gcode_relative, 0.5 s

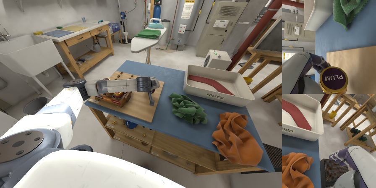R 460 -397 243, 0 0 -100, 88 -48 0, 96, tips 15 -12 123, 21 106 124, 4 106 125, -13 107 122, -28 104 102. L 597 143 78, 43 43 -79, -72 70 -1, 51, tips 16 -12 125, 24 -78 125, 6 -79 126, -10 -40 59, -21 -40 53. Camera 124 28 543, 63 24 -74, 36 -93 0

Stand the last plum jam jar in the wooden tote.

T2 G91 G1 X39.8 Y17.1 Z13.1 A-27.5 B21.1 C-0.6 S36.8
T2 M100 (ring) -0.4 -0.8 -1.4
T2 M100 (little) -0.3 -0.8 -1.0
